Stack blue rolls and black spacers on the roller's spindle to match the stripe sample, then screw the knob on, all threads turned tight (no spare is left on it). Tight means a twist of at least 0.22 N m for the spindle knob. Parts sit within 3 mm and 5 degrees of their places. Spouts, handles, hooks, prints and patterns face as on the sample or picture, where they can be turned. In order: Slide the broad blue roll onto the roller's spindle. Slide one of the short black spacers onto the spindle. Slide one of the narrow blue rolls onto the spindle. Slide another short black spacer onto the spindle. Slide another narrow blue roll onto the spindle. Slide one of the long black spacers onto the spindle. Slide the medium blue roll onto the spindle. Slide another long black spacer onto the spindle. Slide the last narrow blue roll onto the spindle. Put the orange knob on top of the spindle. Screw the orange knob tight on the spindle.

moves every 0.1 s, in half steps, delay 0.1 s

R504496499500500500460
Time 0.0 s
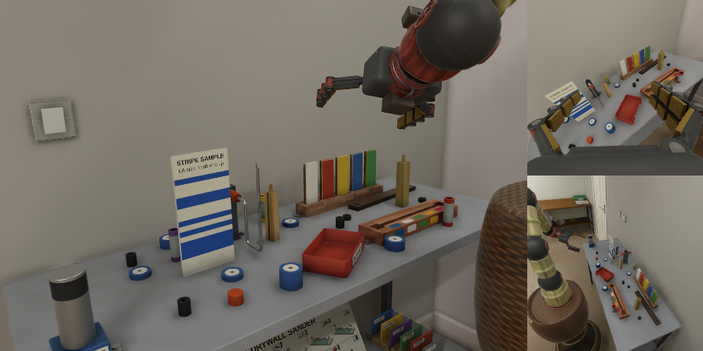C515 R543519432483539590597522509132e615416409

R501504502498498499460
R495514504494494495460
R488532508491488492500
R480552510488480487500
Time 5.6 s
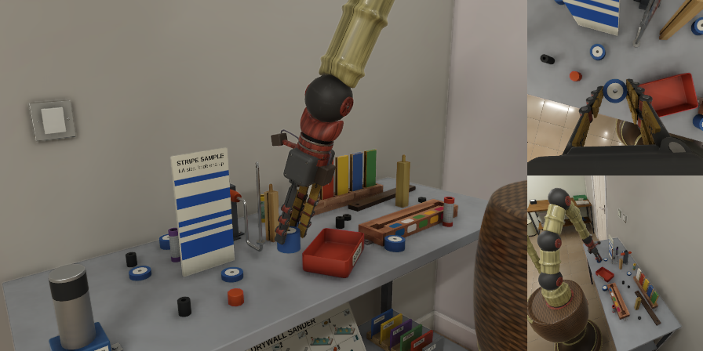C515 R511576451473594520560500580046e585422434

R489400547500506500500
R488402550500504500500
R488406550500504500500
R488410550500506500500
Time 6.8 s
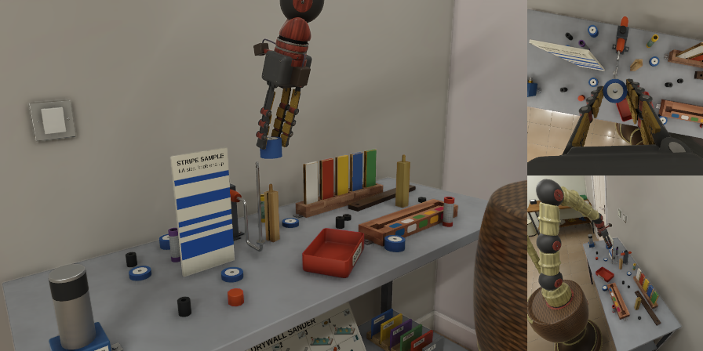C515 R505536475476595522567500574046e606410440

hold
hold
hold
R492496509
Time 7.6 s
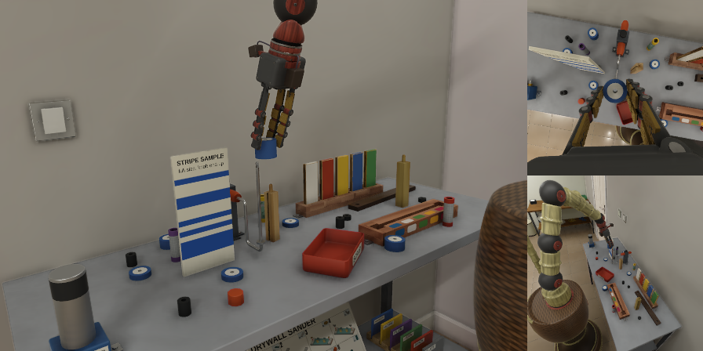C515 R500536479476595522567500574046e601413442

R486504515
R494506508
R499504502
hold
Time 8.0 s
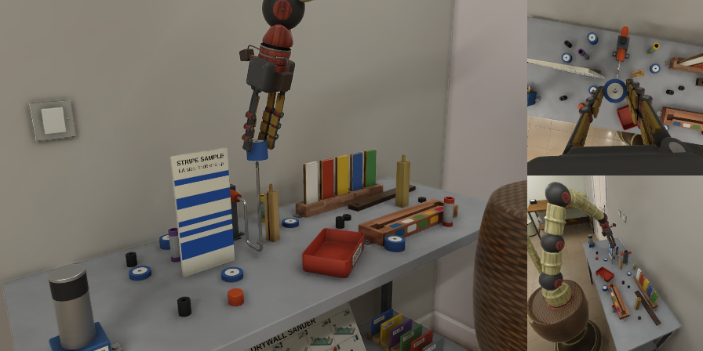C515 R497538482476595522568500573046e598414444

hold
hold
R504498501500498500500
R502500501
R502502501
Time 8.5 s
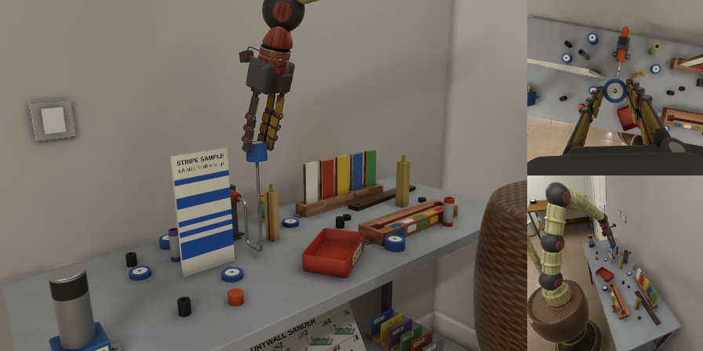C515 R497539482476595522567500574046e598414444

R504504501
R504506499
R504508499
R504508499
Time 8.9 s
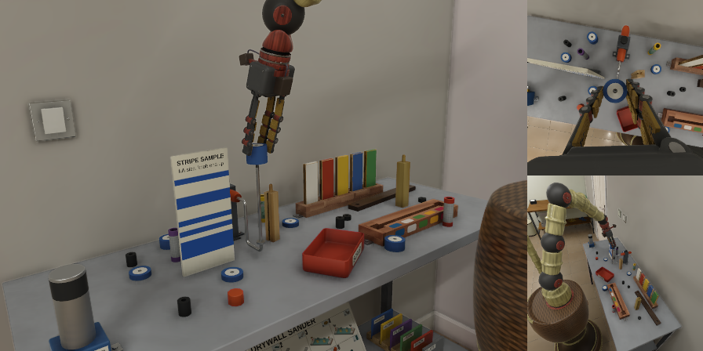C515 R496540482476595522567500574046e597415444

R504508501
R504508501
R504508499
R504506499
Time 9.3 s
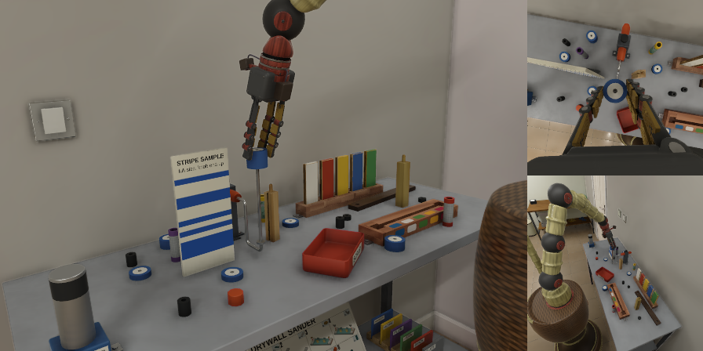C515 R497543482476595522567500574046e595416444

R504504499
hold
hold
hold
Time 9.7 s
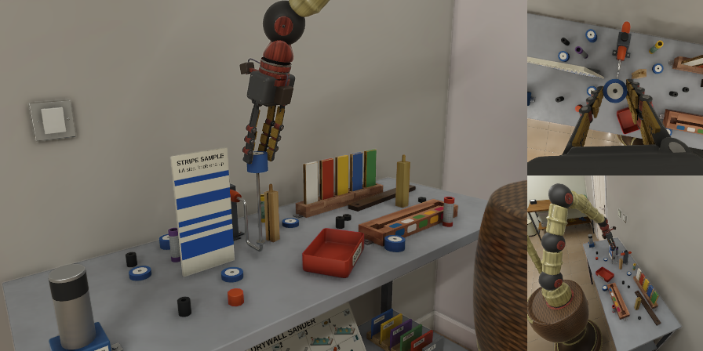C515 R497545482476595522567500574046e595416445

hold
hold
R502494499
R502492499
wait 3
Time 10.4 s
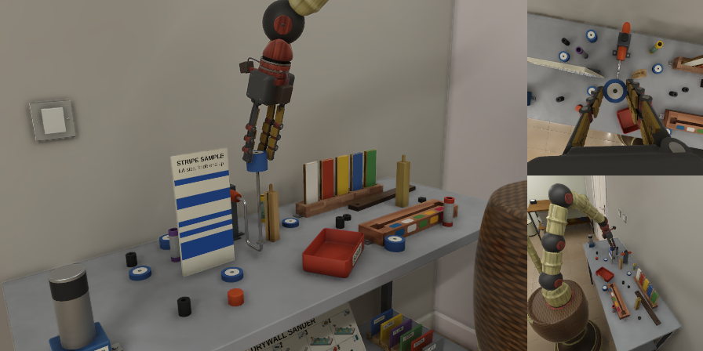C515 R496544482476595522567500574046e595416445

R504506499
R504516499
R504536499
R504552499
R504570501
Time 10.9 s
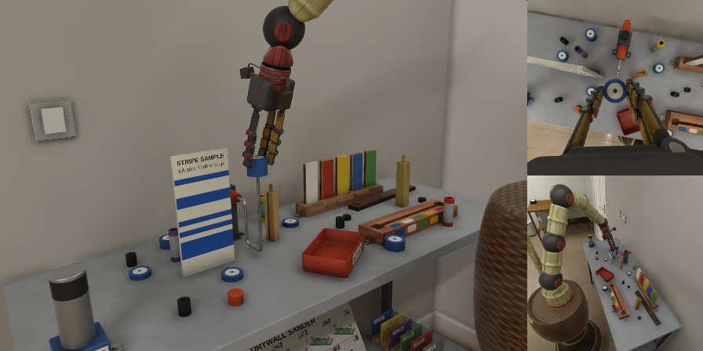C515 R496548482476595522567500574046e593417445

R504580501
R504584501
R504584499
R504580499
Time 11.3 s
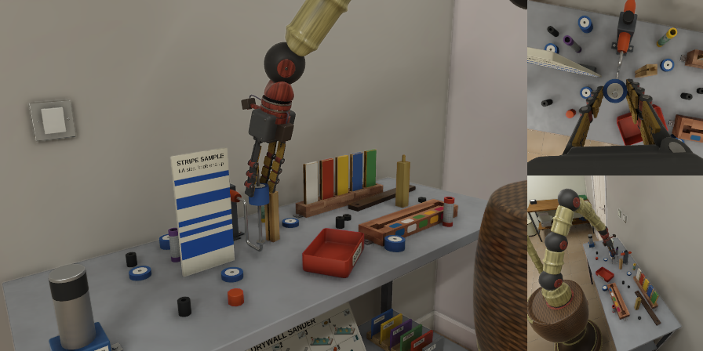C515 R496566482476595521567500574046e583424448

R504574499
R504560501
R504546501
R504528499
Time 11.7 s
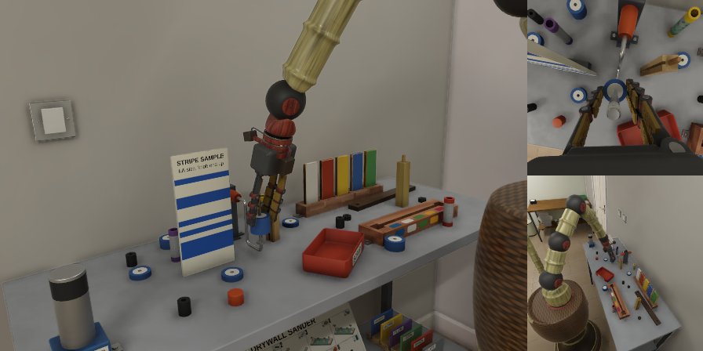C515 R496583482476595521567500574046e573433451

R504516499
hold
R504500501
hold
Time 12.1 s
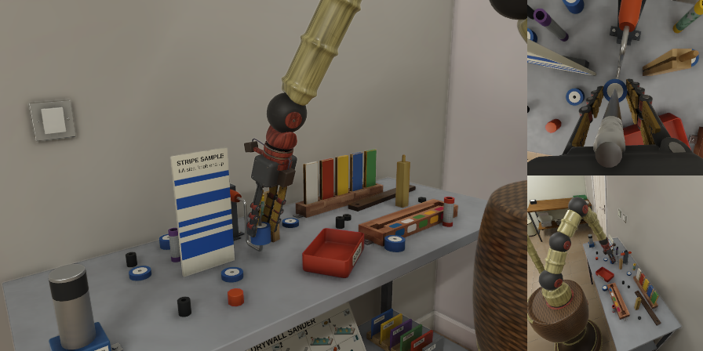C515 R497588482476595521567500574046e571435451

hold
R502498499502500499516
hold
hold
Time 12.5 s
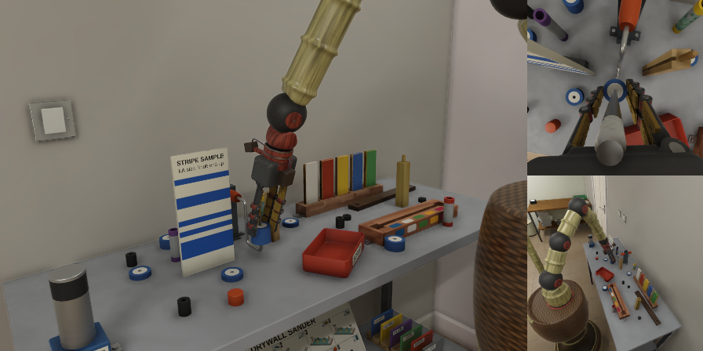C515 R497588482476595522567499574046e571436451

hold
hold
hold
hold
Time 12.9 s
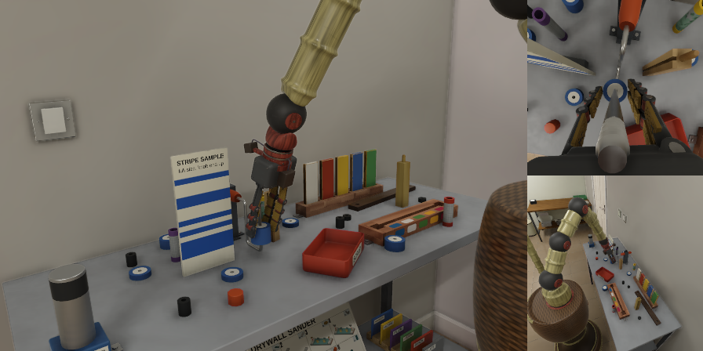C515 R496588482476595522567499574061e570436451

hold
hold
hold
R511488495
R522478489
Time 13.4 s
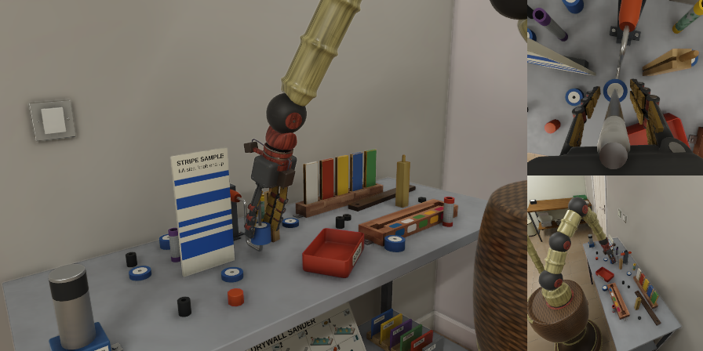C515 R497588482476595522567499574062e571435451

R543462483
R562454485500504500480
R581454504501510502500
R592462528500514500500
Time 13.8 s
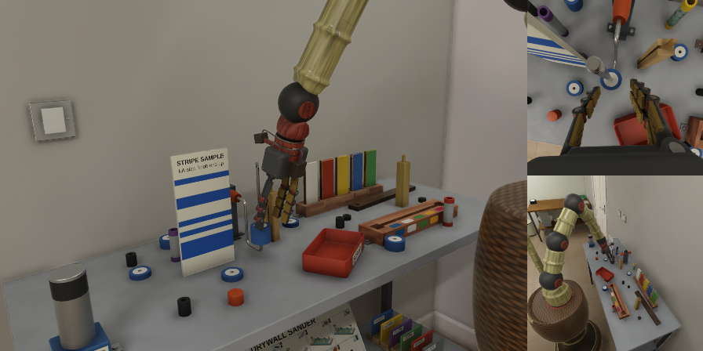C515 R506580479476594523569500573062e582426448

R592474549500520500500
R586486563499524498500
R579496574499526498500e523492535
R577500579502526499500e518496538
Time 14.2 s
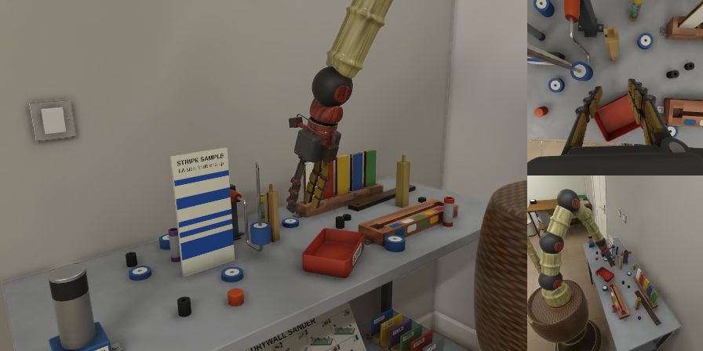C515 R525576491479594525579501562046e592421454

R575504580502526499500e516502539
R575508582502528499500e513510542
R572512585502528499500e510514547
R568516584502528499500e505518551
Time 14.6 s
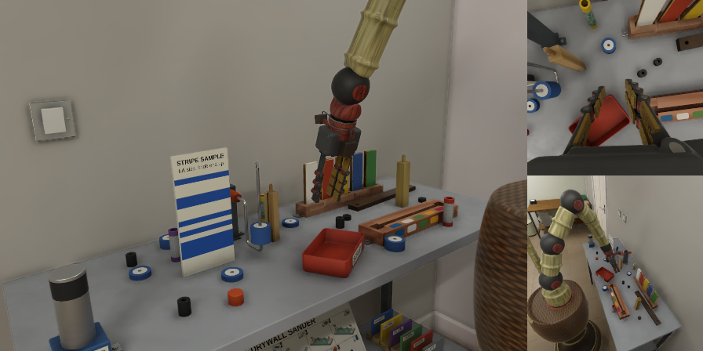C515 R541578508484594529589501545042e597421462

R564526585502528499500
R559532582502526499500
R549540573502522499500
R538546562504518499500
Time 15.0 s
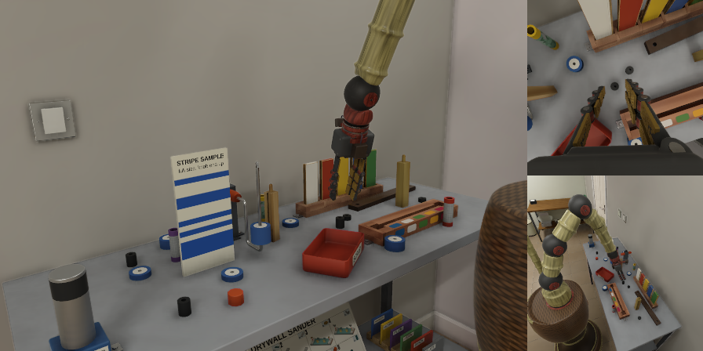C515 R552583524490595531596501529042e598425471

R522546545504512499500
R512538532502508499500
R506528519
R503516510
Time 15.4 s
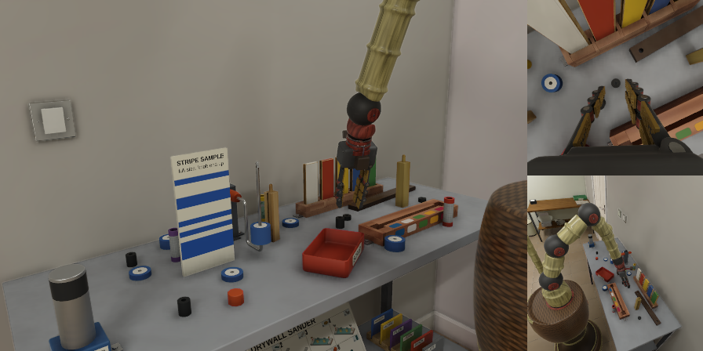C515 R558593535494594532598500519042e596434480

R503506503
hold
R502498499500502500500
hold
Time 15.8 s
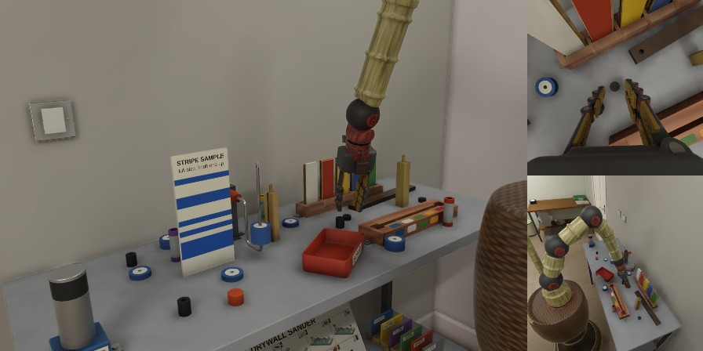C515 R558596536494594533598500519042e595436481

hold
hold
R504498499
hold
R504502501
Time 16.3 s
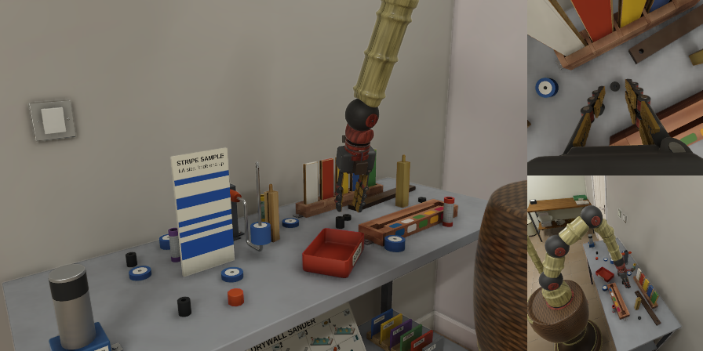C515 R558596536494594533598500518042e595436481

R503508503
R502516506
R500522508
R501522510501500502475
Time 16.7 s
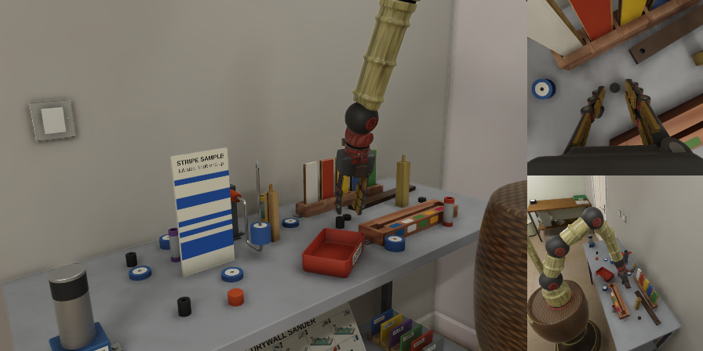C515 R557599537494594533598500518042e594438482

R502514506
R501504502
R502500499
hold
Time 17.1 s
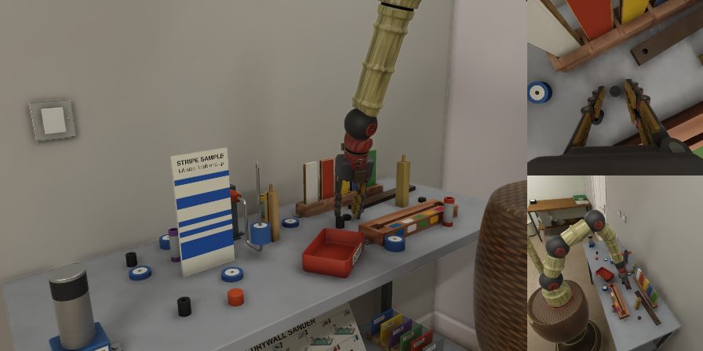C515 R557602538494594533598500518039e593441484

hold
hold
hold
hold
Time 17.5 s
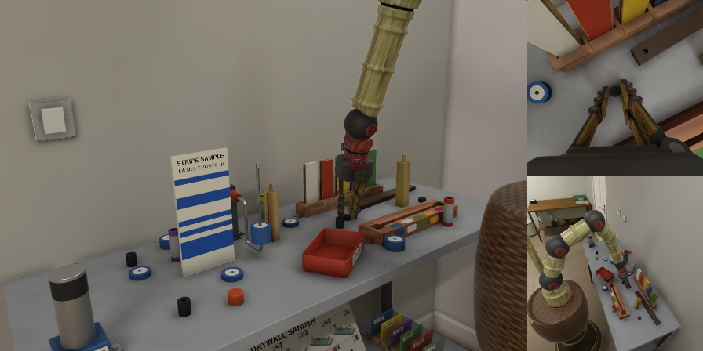C515 R557602538494594533598500518023e593442484

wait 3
R504500499
hold
hold
R502488499
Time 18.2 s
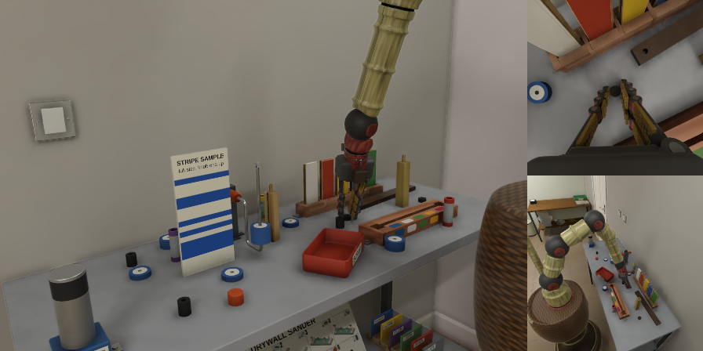C515 R557602538494594533598500518022e593442484

R499472496500498500500
R490448488500494500500
R483432478500492500500
R469422466500488500500
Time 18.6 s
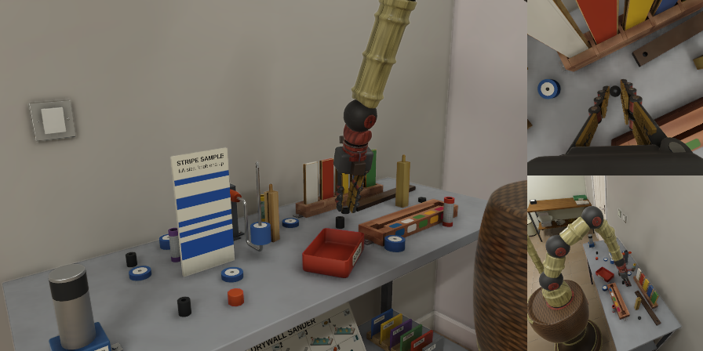C515 R555594537493594533598500521022e594437482

R457422455499484498500
R449424449499482498500
R444430446498482501500
R441434445498480501500
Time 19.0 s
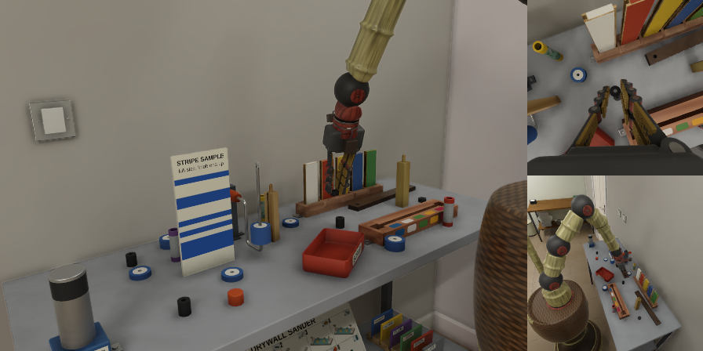C515 R543576526489594532594500534022e597423469

R440438441498478501500
R438440440498478501500
R435442438498480501500
R435444438498480501500
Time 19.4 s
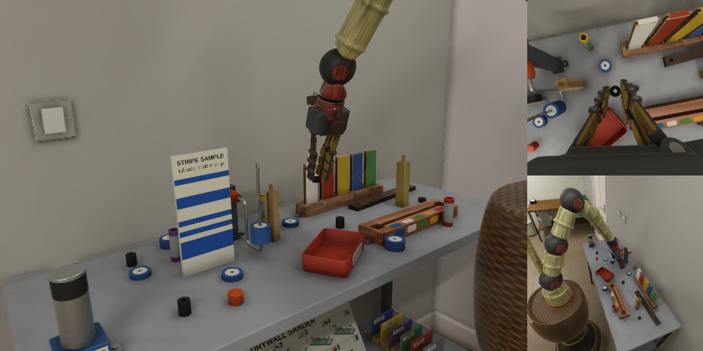C515 R530563513484594530588499548022e599417458

R435444438498478501500
R435444438498478501500
R433444439498480501500
R435444438498480501500
